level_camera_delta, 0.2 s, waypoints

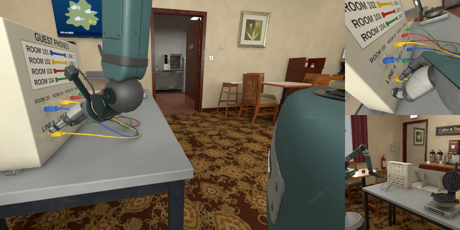R -297 147 397, -85 50 -17, -15 7 99, 13, tips 16 27 124, 15 65 125, 7 44 74. Base. Camera 1023, 0 28 96, 100 0 0

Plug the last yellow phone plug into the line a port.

R530481479502497496499t500501500i501500500m500500500 B500500500
